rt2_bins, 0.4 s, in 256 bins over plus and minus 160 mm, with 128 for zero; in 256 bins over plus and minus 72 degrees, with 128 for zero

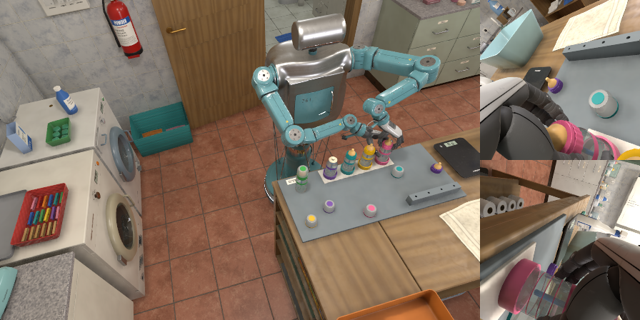R 438 235 934, 87 15 -47, -18 98 -1, 45, tips 15 16 124, 21 77 126, 4 76 126. L 446 233 991, 0 0 -100, -55 -84 0, 40, tips 16 -19 124, 21 -73 125, 4 -75 125. Base. Camera 1209 -559 2063, -64 9 -76, 24 97 -9

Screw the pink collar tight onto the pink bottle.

0 128 128 128 128 128 128 174 128 128 128 128 128 128 128 128 128 127 127 128 128 128 49 191 129 123 127 128 131 127 128 129 128 128 128 128
